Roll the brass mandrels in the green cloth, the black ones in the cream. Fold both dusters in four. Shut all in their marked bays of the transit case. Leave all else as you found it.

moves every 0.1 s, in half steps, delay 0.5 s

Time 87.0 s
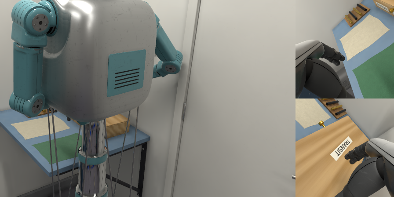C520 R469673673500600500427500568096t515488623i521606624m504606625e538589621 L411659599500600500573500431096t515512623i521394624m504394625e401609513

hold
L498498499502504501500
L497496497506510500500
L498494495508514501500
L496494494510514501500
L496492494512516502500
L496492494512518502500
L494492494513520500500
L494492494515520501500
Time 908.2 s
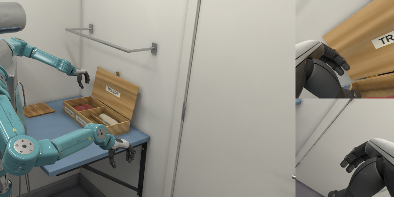C520 R487675531513599510579483559052t515513624i521580625m504580625e415628456 L417662724526593525466533412043t515482624i521424626m504424625e326604696

L522478493502484484500e526508499
L522478491501484485500
L522478491501484485500
L524478493501484485500
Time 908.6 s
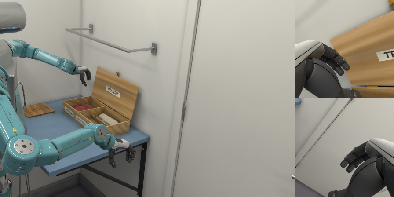C520 R487675531513599510579483559052t515513624i521580625m504580625e415628456 L422656723533590529481536409043t515482624i521424626m504424625e329607696

L523480495499482485500
L524482493500482483500
L524482493500484483500
L523484495497486484500
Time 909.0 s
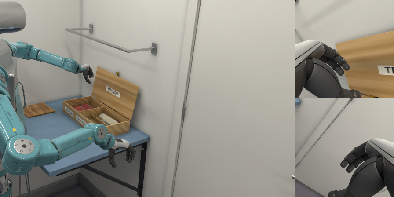C520 R488675531513599510579483559052t515513624i521580625m504580625e415627456 L426651721539586534497538408043t515482624i521424626m504424625e335609696

L522486497495488485500
L522486499493490485500
L522486499491490484500
L523488502491490484500
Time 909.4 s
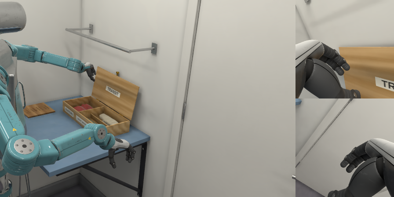C520 R487675531513599510579483559052t515513624i521580625m504580625e415628456 L432647720544581539513537408043t515482624i521424626m504424625e342612695

L525488502493492485500
L525488502493492485500
L523490502493492485500
L523492502490492486500
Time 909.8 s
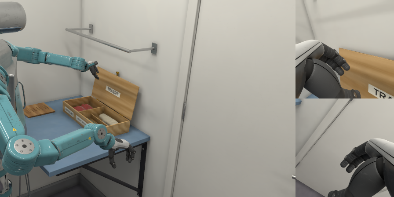C520 R488675531513599510579483559052t515513624i521580625m504580625e415628456 L437643720550577540526531408043t515482624i521424626m504424625e347615693

L522492504492492487500
L523492502492492487500e521498495
L522492504494492487500
L522492504494494487500
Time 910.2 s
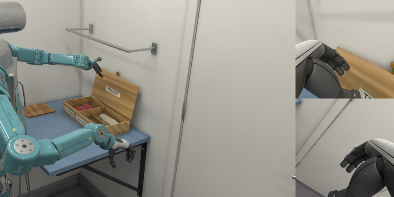C520 R488675531513599510579483559052t515513624i521580625m504580625e415628456 L442640720556573539535521409043t515482624i521424626m504424625e352616692

L520494503493494489500
L518494502493494489500
L518494504495494490500
L518496504495494490500
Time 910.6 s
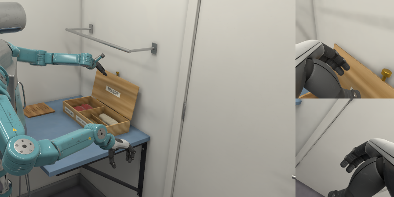C520 R487675531513599510579483559052t515513624i521580625m504580625e415628456 L447639721561569538542512410043t515482624i521424626m504424625e357617690

L514498503496496492500
hold
hold
hold
